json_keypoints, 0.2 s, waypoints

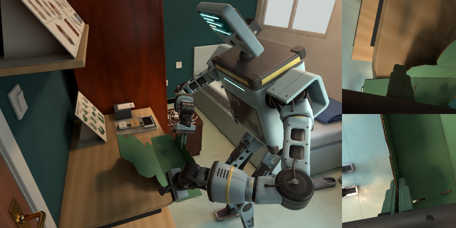R 388 -72 798, 26 37 -89, 96 -1 28, 3. L 556 190 804, 29 -52 -80, 0 -84 54, 0. Base. Camera 709 795 1517, -25 -84 -49, -95 31 -3
{"right": {"points": [356.4, -116.6, 905.4, 377.0, -72.1, 795.3, 398.8, -72.4, 801.6]}, "left": {"points": [520.9, 251.7, 900.1, 556.2, 181.2, 809.1, 556.2, 198.0, 798.2]}, "base": [0.0, 0.0, 0.000]}

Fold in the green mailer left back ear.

{"right": {"points": [357.3, -116.6, 904.7, 378.6, -72.1, 794.8, 398.2, -72.4, 800.4]}, "left": {"points": [527.4, 248.6, 894.1, 562.3, 177.8, 803.2, 562.4, 194.8, 792.2]}, "base": [-0.1, 0.0, 0.000]}
